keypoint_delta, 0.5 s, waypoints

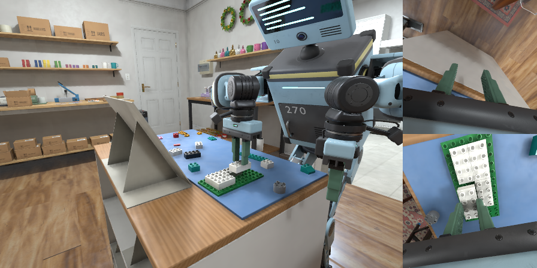R 112 225 573, -1 100 0, -59 -1 81, 25. L 288 236 404, -1 100 0, -63 -1 -78, 45. Base. Camera 304, -1 24 97, 100 2 0

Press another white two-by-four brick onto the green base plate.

R500519500497500504502500496 L500500500
